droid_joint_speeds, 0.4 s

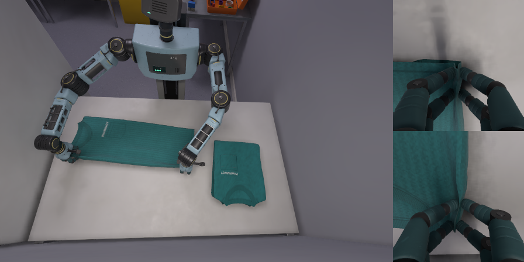R joints 62 53 -57 53 71 -92 2, 530 -488 24, -7 0 -100, 99 -10 -7, 1, tips 18 -7 130, 19 11 131, -19 2 130, -19 -14 130. L joints 84 12 -100 48 -85 81 30, 586 113 24, -7 1 -100, 99 -10 -7, 1, tips 19 7 131, 19 -10 132, -19 -11 132, -19 6 132. Torso joints 650. Base. Camera 859 75 1056, -43 9 -90, 1 100 9

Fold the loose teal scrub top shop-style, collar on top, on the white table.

[0.00, 0.00, 0.00, 0.01, 0.00, 0.00, 0.00, 0.65, 0.000, -0.093, 0.027, 0.000, 0.109, 0.046, 0.000, 0.122, 0.046, 0.000, -0.091, 0.039, 0.00, 0.00, 0.00, 0.01, 0.00, 0.00, 0.00, 0.65, 0.002, 0.093, 0.028, 0.000, -0.117, 0.048, 0.000, -0.119, 0.048, 0.000, 0.123, 0.050, 0.000, 0.000, 0.000, 0.000]
